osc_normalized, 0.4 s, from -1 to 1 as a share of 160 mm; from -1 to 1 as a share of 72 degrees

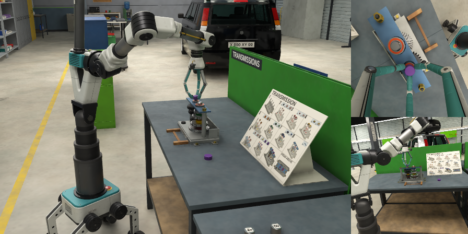R 381 -497 190, 0 0 -100, 0 100 0, 26, tips 0 -19 199, 17 10 198, -17 10 199. Base. Camera -876 -1723 665, 64 70 -32, 74 -67 0

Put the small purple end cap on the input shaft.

[0.001, 0.001, 0.035, 0.000, 0.000, 0.000, 0.71, 0.000, 0.000, 0.000, 0.000, 0.000, 0.000, 0.000, 0.000, 0.000, 0.000, 0.000, 0.000]
